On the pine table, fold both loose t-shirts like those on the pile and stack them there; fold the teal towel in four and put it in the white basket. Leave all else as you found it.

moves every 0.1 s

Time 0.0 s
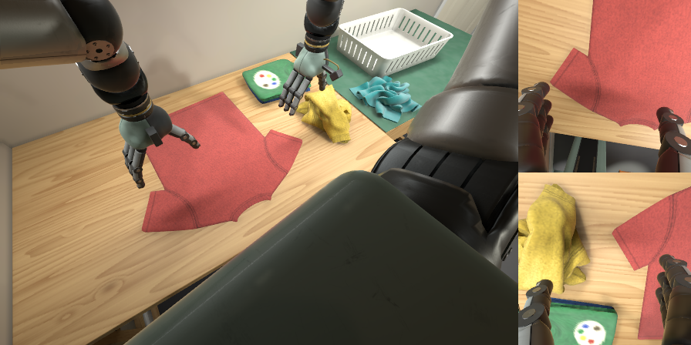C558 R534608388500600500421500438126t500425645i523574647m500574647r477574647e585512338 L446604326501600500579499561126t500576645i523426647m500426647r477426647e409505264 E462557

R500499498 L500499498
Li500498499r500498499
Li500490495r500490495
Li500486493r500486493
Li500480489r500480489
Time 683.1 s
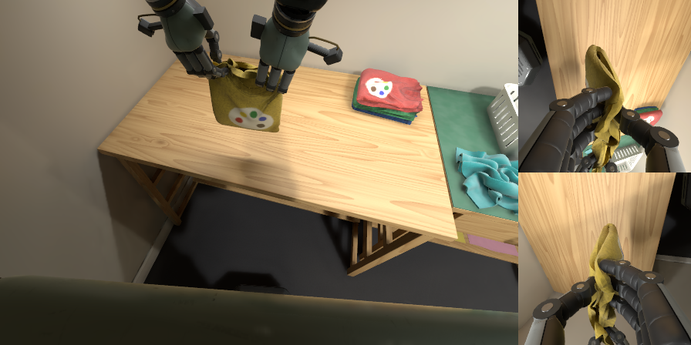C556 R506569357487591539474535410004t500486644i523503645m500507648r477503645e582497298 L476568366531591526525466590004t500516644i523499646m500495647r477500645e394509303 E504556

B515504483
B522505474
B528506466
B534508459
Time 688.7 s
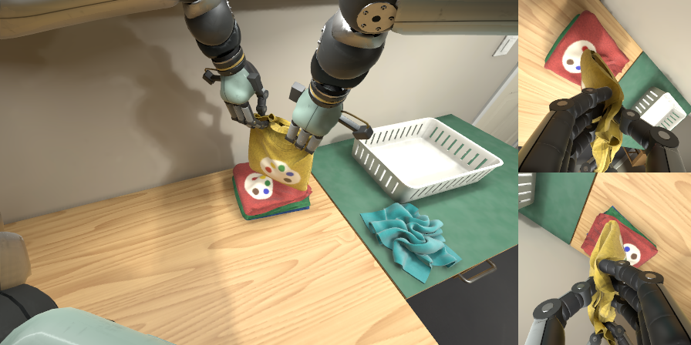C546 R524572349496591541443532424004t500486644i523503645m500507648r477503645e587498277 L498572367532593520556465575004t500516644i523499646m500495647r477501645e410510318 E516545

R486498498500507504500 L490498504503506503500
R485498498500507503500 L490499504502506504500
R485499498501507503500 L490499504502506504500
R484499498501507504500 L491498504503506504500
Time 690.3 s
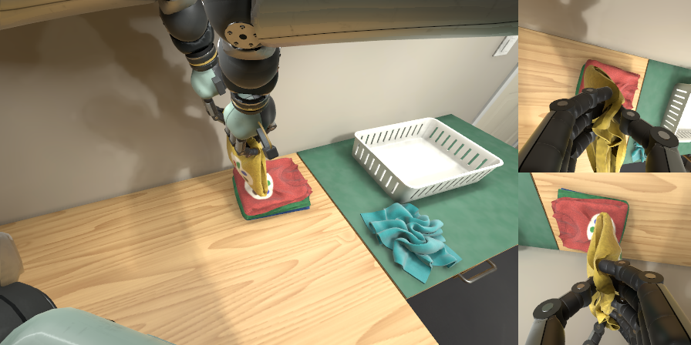C546 R494573348497590544411517459004t500486644i523502645m500507648r477503645e562497283 L480573376521595525587470540004t500516644i523500646m500495647r477501645e406507314 E516545

R486502499500506503500 L493501502502505503500
R487502499500506503500 L493501502502505503500
R487502499501506503500 L494502501503505503500
R488501499501505502500 L494502501502505503500
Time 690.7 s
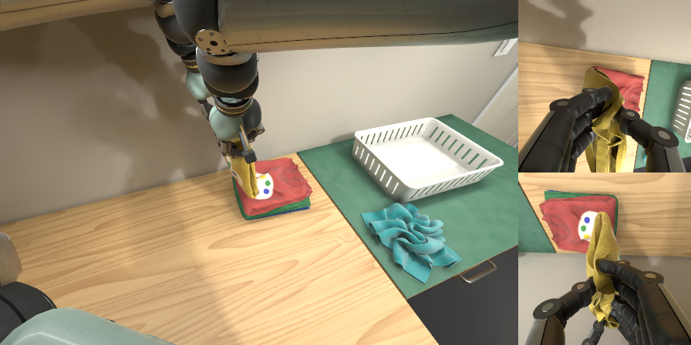C546 R487575349497589545407514467004t500486644i523502645m500507648r477503645e556498285 L477575378519595527591473533004t500516644i523500646m500495647r477501645e405508314 E516545

R489501499500505502500 L494501501502505503500
R489502499500505503500 L494501500502504503500
R490501499501505503500 L495501500502504502500
R494500499 L497500500
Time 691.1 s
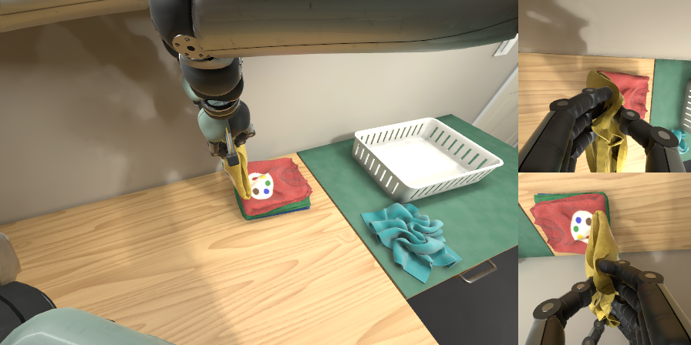C546 R483575349497589545404511473004t500486644i523502645m500507648r477503645e551500286 L474575379517595528593475527004t500516644i523500646m500495647r477501645e404508313 E516545

R498499498 L499499499501501501500
R501499498500500500500
hold
hold
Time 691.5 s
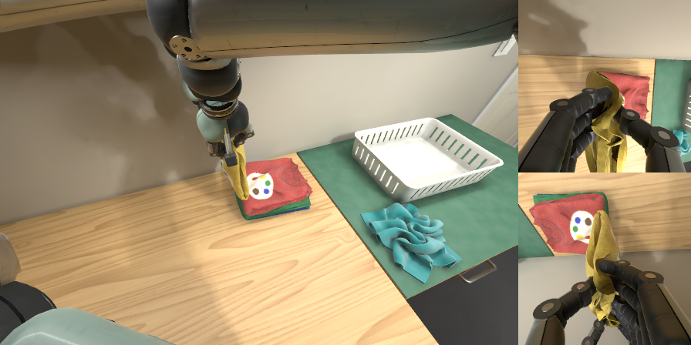C546 R483576349498589545404511474004t500486644i523502645m500507648r477503645e550500286 L474575379517594528594476525004t500516644i523500646m500495647r477501645e404508313 E516545

hold
hold
R501498498
hold
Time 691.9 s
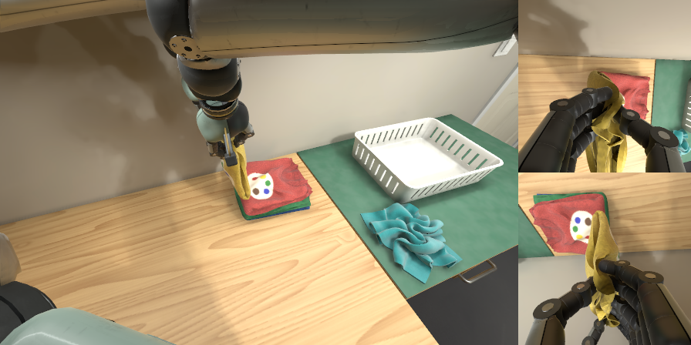C546 R483575349498589545404511474004t500486644i523502645m500507648r477503645e550500286 L474576379517594528594476526004t500516644i523500646m500495647r477501645e404508313 E516545

hold
hold
hold
hold
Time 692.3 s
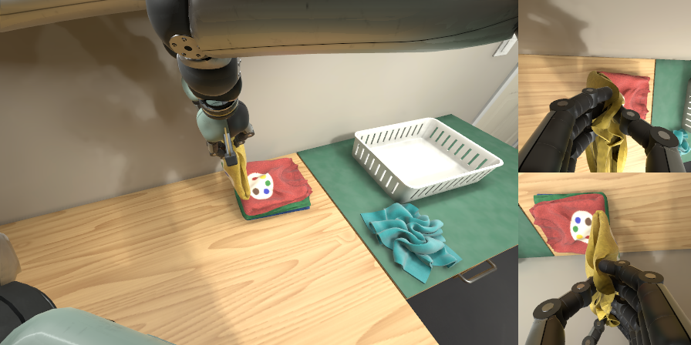C546 R483575349498589545404511474004t500486644i523502645m500507648r477503645e550500286 L474575379517594528594476526004t500516644i523500646m500495647r477501645e404508313 E516545

hold
hold
hold
hold
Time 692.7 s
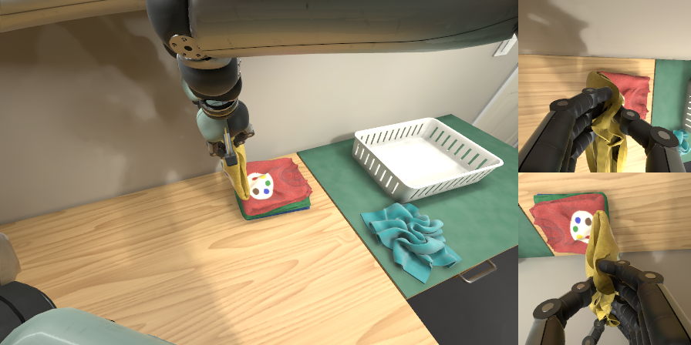C546 R483575349498589545404511474004t500486644i523502645m500507648r477503645e550500286 L474575379517594528594476526004t500516644i523500646m500495647r477501645e404508313 E516545

hold
hold
R501503500499500501500 L502505500499500500500e503500502
R501507501498500501500 L502510501498500499500
R502509501498500501500 L503513501
